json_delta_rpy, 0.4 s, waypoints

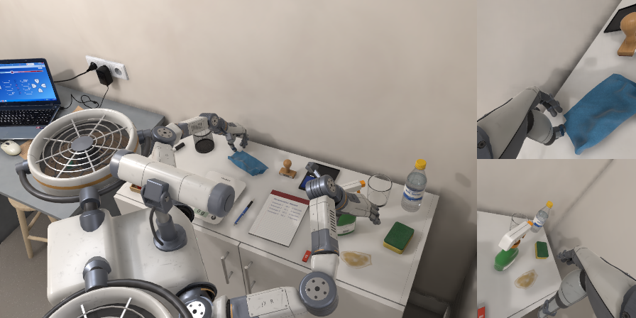R 531 9 232, 0 0 -100, 100 0 0, 96, tips 15 -12 123, 21 106 124, 4 106 125, -13 107 122, -28 104 102. L 366 641 25, 1 2 -100, -94 -35 -2, 22, tips 15 -28 124, 24 -66 125, 6 -65 125, -10 -40 66, -21 -39 60. Camera 95 -703 1303, 14 70 -70, 95 -29 -10

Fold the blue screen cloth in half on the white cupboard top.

{"right": {"position": {"x": 0.0, "y": -0.1, "z": 0.1}}, "left": {"position": {"x": 0.2, "y": -0.9, "z": -13.7}, "rotation": {"roll": 0.4, "pitch": -0.2, "yaw": 0.0}, "thumb": {"thumb_x": 0.4, "thumb_y": -0.5, "thumb_z": -0.6}, "index": {"index_x": 0.1, "index_y": 0.0, "index_z": -0.4}, "middle": {"middle_x": 0.0, "middle_y": 0.5, "middle_z": 0.0}, "ring": {"ring_x": 0.1, "ring_y": 0.0, "ring_z": -0.8}, "little": {"little_x": 0.3, "little_y": 0.0, "little_z": 0.1}}}
